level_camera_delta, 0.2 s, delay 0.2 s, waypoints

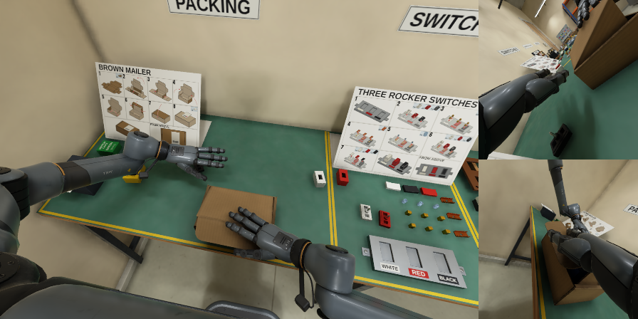R 45 628 183, -32 93 16, -73 -35 59, 48, tips 71 87 86, 34 147 92, 6 157 96, -22 147 93. L -138 641 457, 39 91 15, -92 38 6, 46, tips 71 -87 86, 34 -146 93, 6 -154 101, -22 -148 93. Base. Head 10 52. Camera 1514, 0 79 62, 100 0 0

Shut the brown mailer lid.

R501501500500500500499t500501500i500499501m500500500r500500500 L545512509495498503499t500500500i500500501m500497496r500500500 B500500500
